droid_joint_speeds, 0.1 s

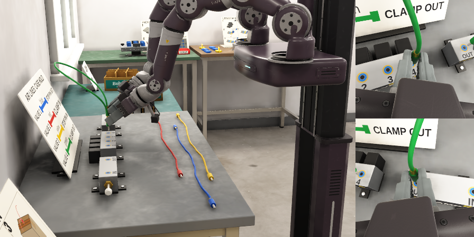R joints 11 56 30 86 -32 -47 5, 590 -200 99, 76 25 -60, 31 -95 -1, 12. L joints -26 58 32 73 -1 -35 0, 589 -68 99, 71 -35 -61, -44 -90 0, 12. Torso joints 870. Base. Camera 581 1440 532, -14 -95 -28, -99 15 -1

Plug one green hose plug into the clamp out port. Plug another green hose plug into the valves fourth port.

[0.00, 0.07, 0.00, -0.05, 0.01, -0.01, -0.01, 1.00, 0.03, 0.12, 0.00, -0.09, -0.04, -0.11, 0.02, 1.00, 0.001, 0.000, 0.000, 0.00]
